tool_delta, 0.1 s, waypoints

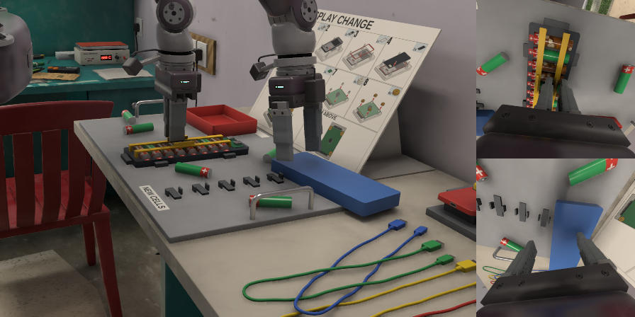R 115 294 893, 11 98 -16, 62 6 78, 80. L -108 313 1019, -2 100 0, -44 -1 90, 16. Base. Camera 363, 1 33 94, 100 -4 0

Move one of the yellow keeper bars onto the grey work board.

R529476491498505471474 L500500502500500500500 B500500500
